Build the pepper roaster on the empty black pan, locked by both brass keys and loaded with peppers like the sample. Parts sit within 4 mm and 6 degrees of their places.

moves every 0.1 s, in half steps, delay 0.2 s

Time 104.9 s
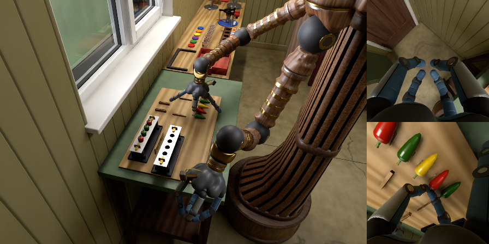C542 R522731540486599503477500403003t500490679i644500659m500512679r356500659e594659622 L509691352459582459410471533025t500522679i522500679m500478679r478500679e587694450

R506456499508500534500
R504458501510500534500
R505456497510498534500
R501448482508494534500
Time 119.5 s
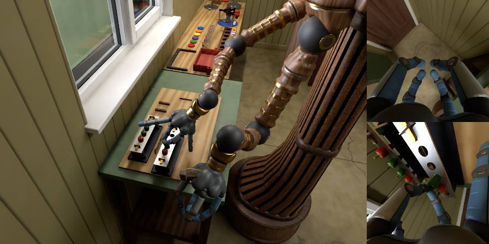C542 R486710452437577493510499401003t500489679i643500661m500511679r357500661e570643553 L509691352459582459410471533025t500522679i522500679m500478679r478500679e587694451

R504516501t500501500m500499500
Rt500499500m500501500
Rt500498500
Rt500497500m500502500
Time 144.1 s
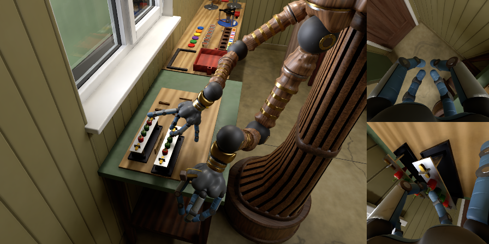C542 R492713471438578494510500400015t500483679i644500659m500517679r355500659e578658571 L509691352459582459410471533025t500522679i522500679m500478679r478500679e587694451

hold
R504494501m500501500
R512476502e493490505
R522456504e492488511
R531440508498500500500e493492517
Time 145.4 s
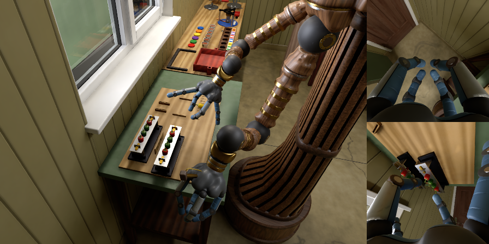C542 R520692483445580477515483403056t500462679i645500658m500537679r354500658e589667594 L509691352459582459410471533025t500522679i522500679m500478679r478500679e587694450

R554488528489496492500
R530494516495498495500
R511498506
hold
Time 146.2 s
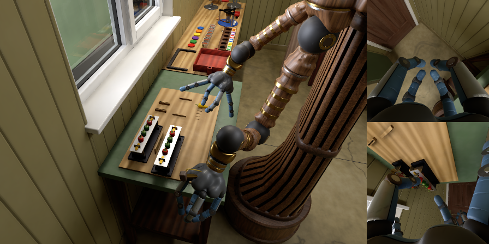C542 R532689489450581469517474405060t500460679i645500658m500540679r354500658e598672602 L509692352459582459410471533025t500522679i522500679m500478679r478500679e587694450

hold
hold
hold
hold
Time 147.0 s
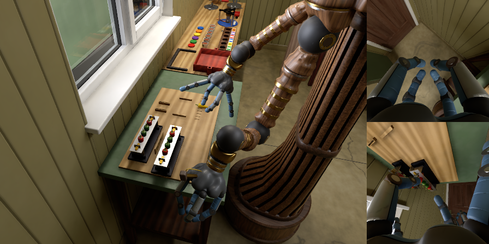C542 R532689489450581469517474405060t500460679i645500658m500540679r354500658e598672602 L509692352459582459410471533025t500522679i522500679m500478679r478500679e587694450

done
